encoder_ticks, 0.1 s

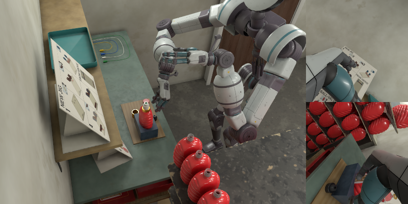R joints 64 47 -62 120 44 -54 -19, 648 -69 936, 49 -11 -86, 22 98 0, 31, tips 21 21 154, 22 91 155, 9 55 92. L joints 54 18 -21 141 6 -72 94, 633 24 1384, 61 -78 -14, -77 -54 -35, 119, tips 21 14 152, 30 -130 154, 6 -130 154. Torso joints 515. Base. Camera 1239 911 2188, -34 -59 -73, -88 48 3
2780,2585,1337,3412,2550,1428,1828,31,21,21,154,22,91,155,9,55,92,2657,2249,1803,3652,2111,1224,3118,119,21,14,152,30,-130,154,6,-130,154,515,0,0,2048

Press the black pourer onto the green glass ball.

2758,2581,1328,3393,2533,1456,1814,29,21,23,153,23,85,154,9,55,89,2657,2249,1804,3652,2111,1224,3118,119,21,13,152,30,-130,154,6,-130,154,515,0,0,2048
